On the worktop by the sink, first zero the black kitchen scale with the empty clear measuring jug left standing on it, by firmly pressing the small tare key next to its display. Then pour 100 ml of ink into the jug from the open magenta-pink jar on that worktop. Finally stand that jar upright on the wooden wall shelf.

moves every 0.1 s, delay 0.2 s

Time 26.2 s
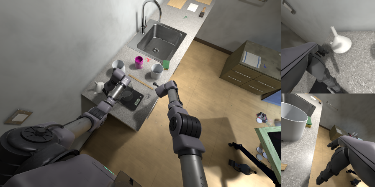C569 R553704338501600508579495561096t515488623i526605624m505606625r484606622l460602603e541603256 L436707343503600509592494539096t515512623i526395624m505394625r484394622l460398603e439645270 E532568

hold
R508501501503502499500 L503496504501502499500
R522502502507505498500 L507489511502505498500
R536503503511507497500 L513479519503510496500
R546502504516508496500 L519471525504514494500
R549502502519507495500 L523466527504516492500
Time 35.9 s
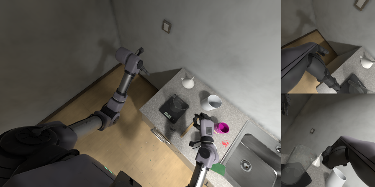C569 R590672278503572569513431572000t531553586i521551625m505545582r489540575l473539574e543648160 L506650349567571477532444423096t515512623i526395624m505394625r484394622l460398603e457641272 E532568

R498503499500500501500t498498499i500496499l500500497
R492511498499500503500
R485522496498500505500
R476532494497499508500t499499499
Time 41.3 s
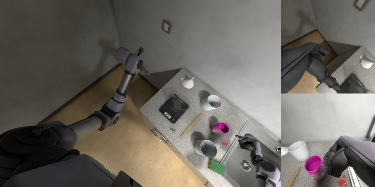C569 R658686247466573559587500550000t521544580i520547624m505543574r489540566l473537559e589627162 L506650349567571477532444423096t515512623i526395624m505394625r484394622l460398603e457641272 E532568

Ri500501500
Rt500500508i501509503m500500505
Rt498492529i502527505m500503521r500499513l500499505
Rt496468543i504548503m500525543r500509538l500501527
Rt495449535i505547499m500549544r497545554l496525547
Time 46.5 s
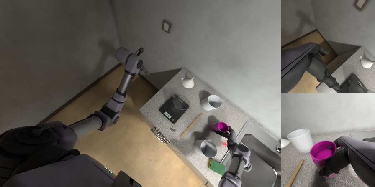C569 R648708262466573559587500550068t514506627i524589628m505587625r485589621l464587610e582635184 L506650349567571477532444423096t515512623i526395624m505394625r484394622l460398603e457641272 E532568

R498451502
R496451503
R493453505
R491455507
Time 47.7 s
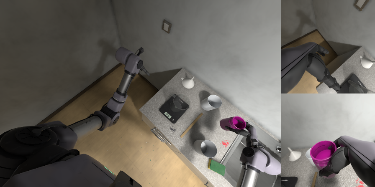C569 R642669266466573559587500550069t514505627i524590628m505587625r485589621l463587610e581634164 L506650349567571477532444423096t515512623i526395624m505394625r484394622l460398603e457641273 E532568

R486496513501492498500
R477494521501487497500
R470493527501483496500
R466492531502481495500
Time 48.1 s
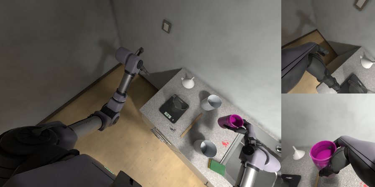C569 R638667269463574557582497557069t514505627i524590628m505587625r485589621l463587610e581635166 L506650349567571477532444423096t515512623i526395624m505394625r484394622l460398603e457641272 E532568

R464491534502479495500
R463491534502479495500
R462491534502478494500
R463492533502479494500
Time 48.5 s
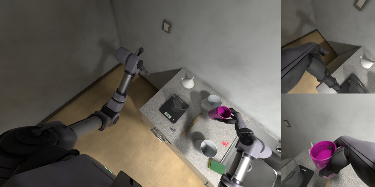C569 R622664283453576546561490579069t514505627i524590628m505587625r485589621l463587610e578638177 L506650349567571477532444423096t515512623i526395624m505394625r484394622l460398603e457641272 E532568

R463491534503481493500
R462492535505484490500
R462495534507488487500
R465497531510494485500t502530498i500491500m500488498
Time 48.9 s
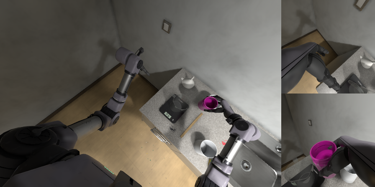C569 R604661298450579534533481592069t514505627i524590628m505587625r485589621l463587610e572640194 L506650349567571477532444423096t515512623i526395624m505394625r484394622l460398603e457641272 E532568

R469499528513498484500
R475502521513499484500
R481505516513500485500m500486498r500499500l500501500
R488507510512500486500
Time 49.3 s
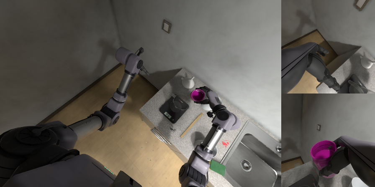C569 R590661311465583544519460590068t514506627i524589628m505588625r485589621l463587610e557643205 L506650349566571477532444423096t515512623i526395624m505394625r484394622l460398603e457641273 E532568

R493508506511500486500
R496508503510500488500
R496508501509500490500
R498506500508500491500
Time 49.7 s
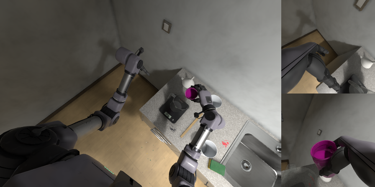C569 R586664316483580558508442581068t514507627i524590628m505588625r486588621l463588609e546646204 L506650349567571477532444423096t515512623i526395624m505394625r484394622l460398603e457641273 E532568

R499505500507500492500
R500504499507500492500
R499504498507500492500
R499504498507500492500
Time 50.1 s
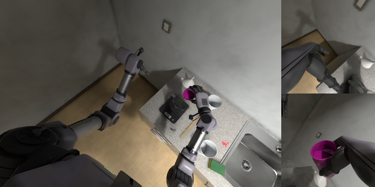C569 R585667316493574567499433574068t514507627i524590628m505588625r486588621l463588609e544648201 L506650349567571477532444423096t515512623i526395624m505394625r484394622l460398603e457641273 E532568

R499503499507500492500
R499502499506500493500
R499502499505500494500
R499501499504500494500
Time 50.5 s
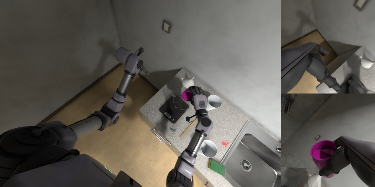C569 R585668316502567575491426567068t514506627i524590628m505588625r486588621l463588609e543648198 L506650349567571477532444423096t515512623i526395624m505394625r484394622l460398603e457641273 E532568

R499500499504500495500
R499500499503500497500
hold
hold
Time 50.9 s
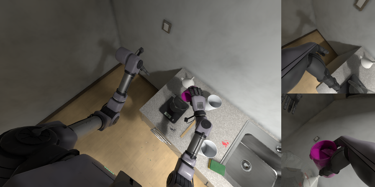C569 R585669315507562578485423562068t515506627i524590628m505588625r486588621l463588609e543649196 L506650349567571477532444423096t515512623i526395624m505394625r484394622l460398603e457641273 E532568

hold
hold
R500499500501500498500
R499500500503500496500
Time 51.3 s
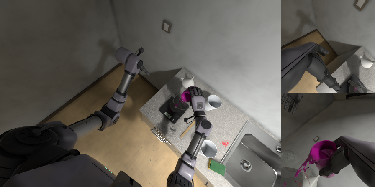C569 R585669315508561579484423561068t515506627i524590628m505588625r486588621l463588609e543649195 L506650349567571477532444423096t515512623i526395624m505394625r484394622l460398603e457641273 E532568

R499501499504500496500
R499500498504500496500
R499499499503500496500
R498499499503500496500
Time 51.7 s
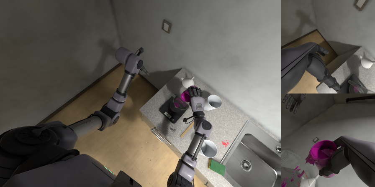C569 R585669315511557581481421558068t515506627i524590628m505588625r486588621l463588609e544649194 L506650349567571477532444423096t515512623i526395624m505394625r484394622l460398603e457641273 E532568

R499500499503499497500
R500500499502499498500
hold
hold
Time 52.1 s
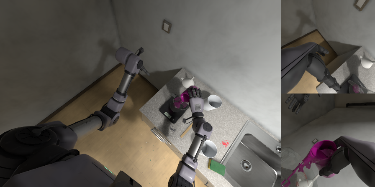C569 R584669315513553584476420555068t515506627i524590628m505588625r486588621l463588609e545649193 L506650349567571477532444423096t515512623i526395624m505394625r484394622l460398603e457641273 E532568

hold
hold
hold
hold
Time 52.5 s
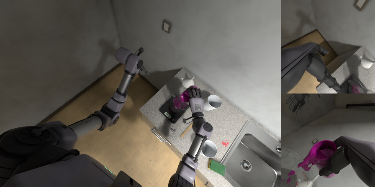C569 R584669315513553584476420554068t515506627i524590628m505588625r486588621l463588609e545649193 L506650349567571477532444423096t515512623i526395624m505394625r484394622l460398603e457641273 E532568

hold
hold
hold
hold
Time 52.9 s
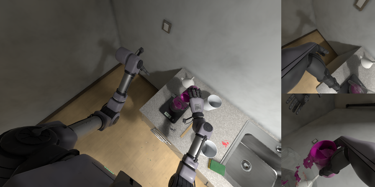C569 R584669315513553584476420554068t515506627i524590628m505588625r486588621l463588609e545649193 L506650349567571477532444423096t515512623i526395624m505394625r484394622l460398603e457641272 E532568

hold
hold
hold
hold
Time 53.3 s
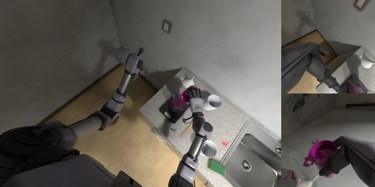C569 R584669315513553584476420554068t515507627i524590628m505588625r486588621l463588609e545649193 L506650349567571477532444423096t515512623i526395624m505394625r484394622l460398603e457641272 E532568

hold
hold
hold
hold
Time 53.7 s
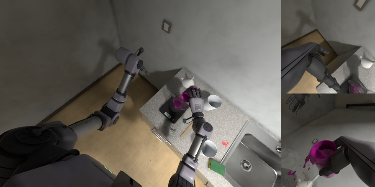C569 R584669315513553584476420554068t515507627i524590628m505588625r486588621l463588609e545649193 L506650349567571477532444423096t515512623i526395624m505394625r484394622l460398603e457641273 E532568

hold
hold
hold
hold
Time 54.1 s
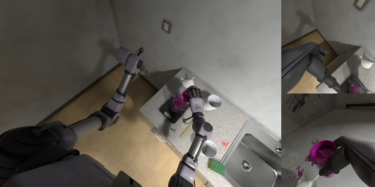C569 R584669315513553584476420554068t515507627i524590628m505588625r486588621l463588609e545649193 L506650349567571477532444423096t515512623i526395624m505394625r484394622l460398603e457641272 E532568

hold
hold
R500499500499500501500
R501499501496500505500
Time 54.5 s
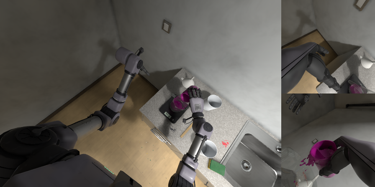C569 R584669315513553584476420554068t515507627i524590628m505588625r486588621l463588609e545649193 L506650349567571477532444423096t515512623i526395624m505394625r484394622l460398603e457641273 E532568

R502499503493500509500
R504497503490500512500
R504494503488501513500
R503493503488501514500
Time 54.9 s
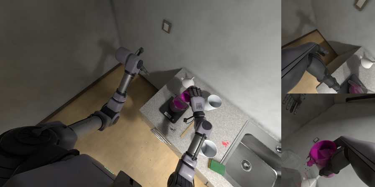C569 R585669315507560579483422561068t515507627i524590628m505588625r486588621l463588609e544649194 L506650349567571477532444423096t515512623i526395624m505394625r484394622l460398603e457641272 E532568

R503493502489500514500
R502495501493500509500
R501497501
hold
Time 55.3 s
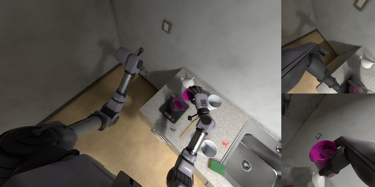C569 R586667316494573568498432573068t515507627i524590628m505588625r486588621l463588609e544648200 L506650349567571477532444423096t515512623i526395624m505394625r484394622l460398603e457641272 E532568

hold
hold
hold
hold
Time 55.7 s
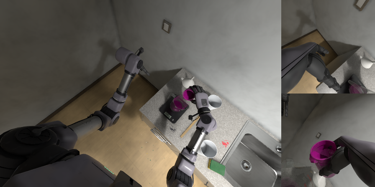C569 R586667316494574567499433574068t515507627i524590628m505588625r486588621l463588609e544648201 L506650349567571477532444423096t515512623i526395624m505394625r484394622l460398603e457641272 E532568

hold
hold
hold
hold
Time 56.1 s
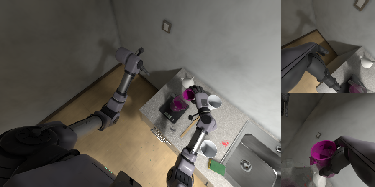C569 R585667316494574567499433574068t515507627i524590628m505588625r486588621l463588609e544648201 L506650349567571477532444423096t515512623i526395624m505394625r484394622l460398603e457641273 E532568

hold
hold
R500497500497500503500
R501494500494500507500 L501500499
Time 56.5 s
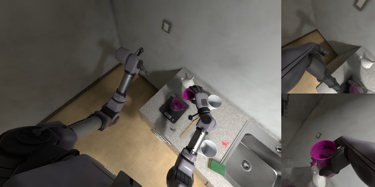C569 R585667316494574567499433574068t515507627i524590628m505588625r486588621l463588609e544648201 L506650349567571477532444423096t515512623i526395624m505394625r484394622l460398603e457641273 E532568

R501490501491500511500
R501488501489500514500 L501500499
R501488501487500516500 L500500499
R502489500486500516500 L500500498
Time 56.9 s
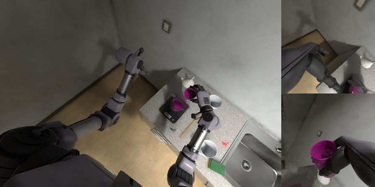C569 R585665316484579559507441581068t515507627i524590628m505588625r486588621l463588609e544647203 L506650349567571477532444424096t515512623i526395624m505394625r484394622l460398603e458641272 E532568

R501491500486500517500 L501500498
R500494500487501517500 L501500498499500500500
R502494499487501516500 L501500497
R508492498487502516500 L501500497
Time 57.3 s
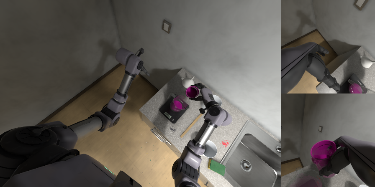C569 R585661315463583542520463591068t514507627i524590628m505588625r486588621l463588609e550644209 L506650348567571476532444424096t515512623i526395624m505394625r484394622l460398603e458641271 E532568

R524488494488508514500 L501500497
R539485489490513511500 L501500497
R546485486493516507500 L501500496499501499500
R549484486495517504500 L501501495
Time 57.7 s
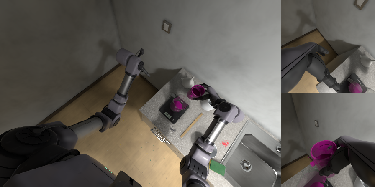C569 R591657313447579530534487593068t514507627i524590628m505589625r486588621l463588609e558640213 L507650347567571476532444424096t515512623i526395624m505394625r484394622l460398603e459642271 E532568

R548483486496517503500 L500501496
R550481485497518503500 L501500496
R547481484498517502500 L502500495499500500500
R546480483499518502500 L501500495
